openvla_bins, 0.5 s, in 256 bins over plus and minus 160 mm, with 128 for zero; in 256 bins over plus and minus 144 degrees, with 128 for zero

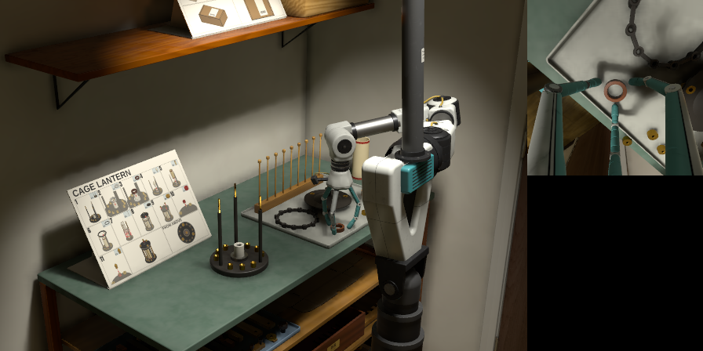R 240 166 2438, 0 92 38, 36 -36 86, 61, tips 0 -37 199, 32 19 200, -32 19 199. Base. Camera 1108, 0 -92 -38

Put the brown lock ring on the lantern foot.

128 128 128 128 128 128 65 128 136 128 121 124 128 133 124 128 128 128 128
